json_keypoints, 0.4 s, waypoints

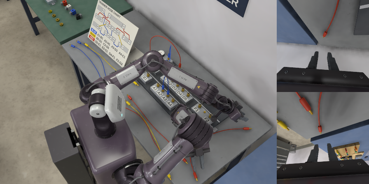R 390 -186 89, -13 -62 -78, 98 -20 -1, 26. L 723 -69 111, 67 -31 -67, 23 95 -21, 26. Base. Camera -22 -532 1333, 23 55 -80, 90 -43 -4
{"right": {"points": [405.8, -111.7, 182.3, 367.8, -181.1, 89.3, 412.4, -190.2, 88.9]}, "left": {"points": [642.7, -31.1, 192.0, 728.5, -46.7, 106.3, 717.7, -90.6, 116.0]}, "base": [0.0, 0.0, 0.000]}

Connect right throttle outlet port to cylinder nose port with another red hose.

{"right": {"points": [401.8, -102.9, 137.7, 362.1, -181.7, 53.2, 406.7, -190.9, 53.1]}, "left": {"points": [672.8, -54.4, 137.6, 759.3, -69.6, 52.5, 739.7, -111.4, 52.6]}}
